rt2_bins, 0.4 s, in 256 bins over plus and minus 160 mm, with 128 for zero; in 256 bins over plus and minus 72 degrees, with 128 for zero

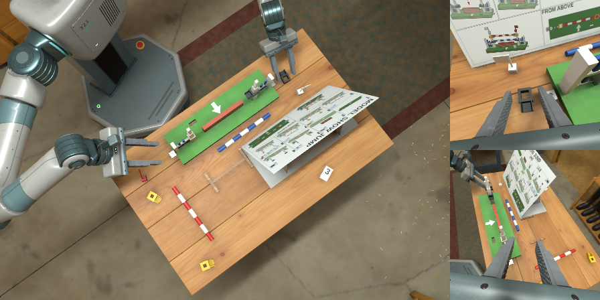R 508 -277 1155, 50 41 -76, 64 -77 1, 44. L 699 250 852, 54 -34 -77, -52 -85 1, 54. Base. Camera 760 -302 2292, -7 12 -99, 85 53 1

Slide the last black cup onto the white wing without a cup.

0 128 128 128 128 128 128 168 130 126 122 128 128 128 147 128 128 128
